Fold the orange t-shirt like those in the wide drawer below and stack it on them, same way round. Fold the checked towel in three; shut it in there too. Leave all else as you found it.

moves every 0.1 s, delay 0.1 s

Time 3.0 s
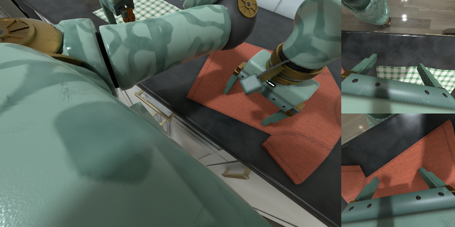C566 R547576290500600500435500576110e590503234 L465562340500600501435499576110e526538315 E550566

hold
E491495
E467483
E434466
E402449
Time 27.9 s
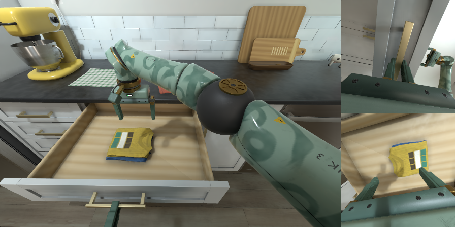C540 R467582341500600500400500500110e525532295 L457619284500500600500400500017e390601208 E500540

R519494491 L506504533
R519494491 L505504533
R518493490 L505504531e504507521
R518493490 L505504531
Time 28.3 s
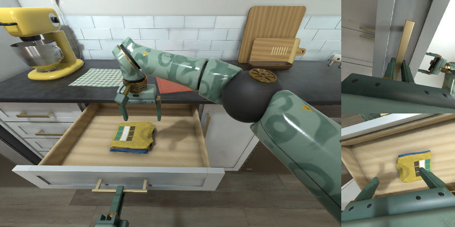C540 R475579337500600500400500500110e539530301 L457619298501500600500400500017e392604217 E500540

R518494491 L505504531
R518494491 L505505531
R518494491 L505505532
R518494491 L505505532
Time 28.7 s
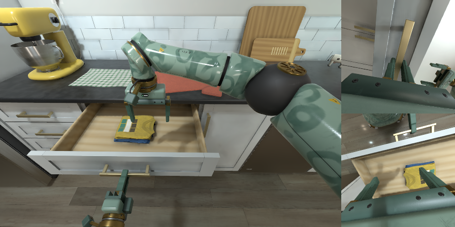C540 R483576332500600500400500500110e549529303 L457619314501500600500400500017e395606225 E500540

R518494491e520500502 L505505531
R517494491 L505506530
R517494491 L505506531498502498500e507502523
R518493491 L505506531e507502524
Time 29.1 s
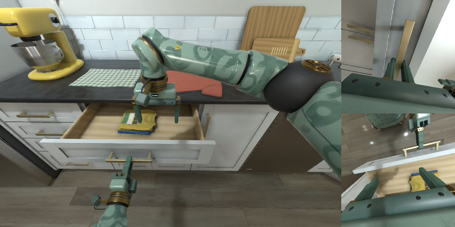C540 R490574328500600500400500500110e558528303 L457620326501500600500400500017e397608234 E500540

R518494491 L506506531e508502522
R517494491 L506507531e510501521
R517494491 L506507531e510500521
R518494491 L506507531
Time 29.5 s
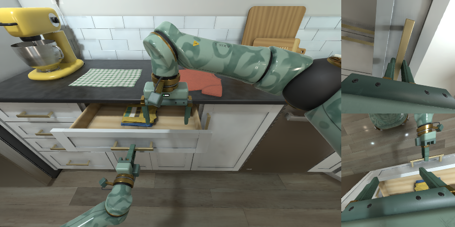C540 R497571324500600500400500500110e567527303 L458620340501499600500400499017e401608244 E500540

R518494491 L506507531
R518494491 L506508530
R517494491 L506508530
R517494491 L506508530
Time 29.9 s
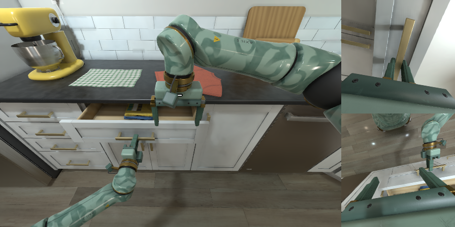C540 R505568320500600501400500500110e575526301 L458619354501499600501400499017e405607253 E500540

R518494492 L506509531
R518494492 L506509530e512495522
R517494492 L506509530e513494522
R517494492 L506510529e515494521
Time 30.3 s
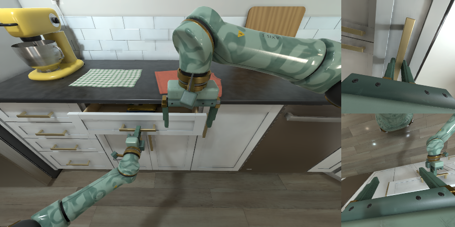C540 R513565315500600501400500500110e583524299 L458619369501499600500400499017e411605263 E500540

R517494491 L506510530e516494521
R516495492 L506510528e516494520
R512496496 L506510520
R508497499 L506510511
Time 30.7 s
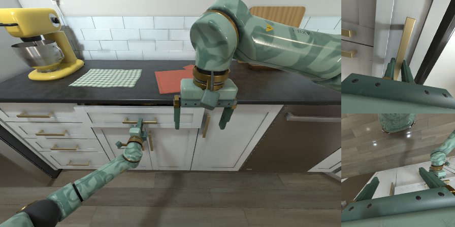C540 R520562311500600500400500500110e589523296 L459619383501499600500400499017e417602271 E500540

R506498498 L506510507
R506499499 L506511507
R506499500 L506511508
R506499500 L506511507
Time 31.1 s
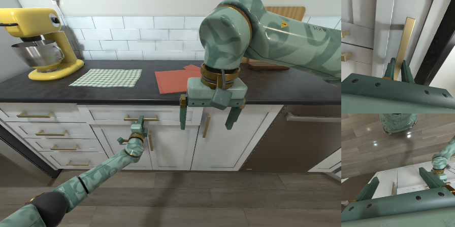C540 R522562310500600500400500500110e592523295 L459619386501499600500400499017e419600275 E500540

R504499500 L507511502
hold
hold
hold
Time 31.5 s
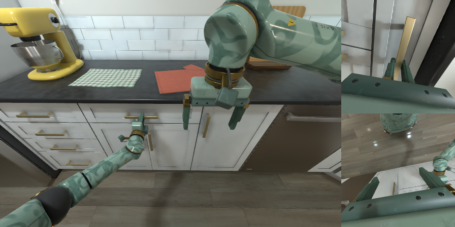C540 R523561310500600500400500500110e592522294 L459619389501499600500400499017e421599276 E500540

hold
hold
L505511495497501498533
hold
hold
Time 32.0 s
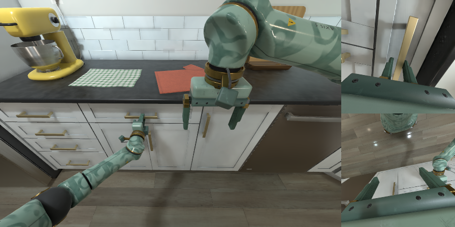C540 R523561310500600500400500500110e592522294 L460622387502501600499400501050e421600274 E500540

L500499499
hold
hold
hold
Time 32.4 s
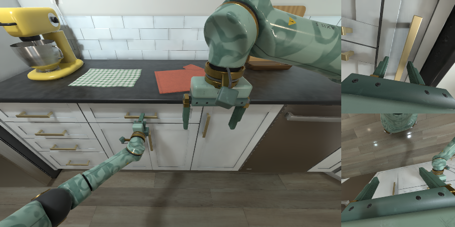C540 R523561310500600500400500500110e592522294 L460622387502502600499400502050e421600274 E500540

R500500499
hold
R502501499500504500495 L500500493
R505502498500511500500 L499499481
R507503496500516500491e506508499 L498499472
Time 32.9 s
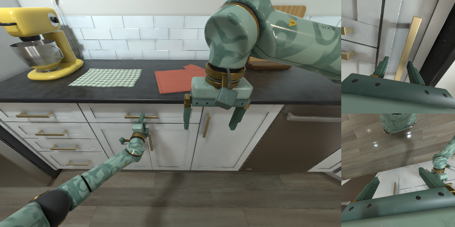C540 R524562309500600500400500508105e593523293 L460622383502502600499400502050e418602271 E500540

R507503496500517500500e506509499 L498499470
R507504496500517500494e505508499 L499499472500500500500
R507505495500518500500 L499497474
R507505495500518500493 L498496476
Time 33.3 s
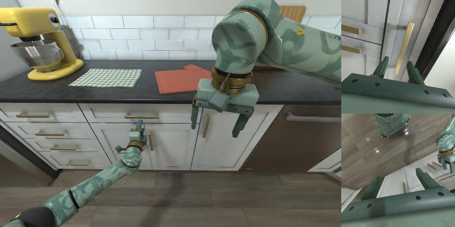C540 R528564308500600500406500535093e596527293 L459621371502503600498400503050e411605263 E500540

R506505495500518500500 L498495478
R506505494500518500494 L498496477
R506505494500518500500 L498496477e489501486
R506506495500518500494 L499496477e489500487
